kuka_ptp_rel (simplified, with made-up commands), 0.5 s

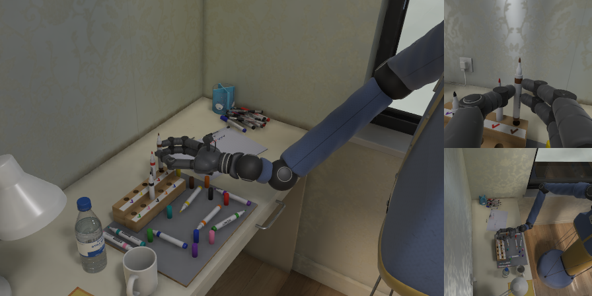R joints 31 48 -83 97 53 -17 139, 830 -251 146, 98 18 -3, 18 -98 -1, 9, tips 0 -16 177, 15 15 178, -15 15 178. Torso joints 863. Base. Camera 151 670 922, 39 -74 -56, -87 -48 3

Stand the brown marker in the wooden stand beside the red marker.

PTP_REL {A1 -0.66, A2 -0.56, A3 0.21, A4 -1.23, A5 0.14, A6 0.92, A7 0.87}
GRIP(0.0)
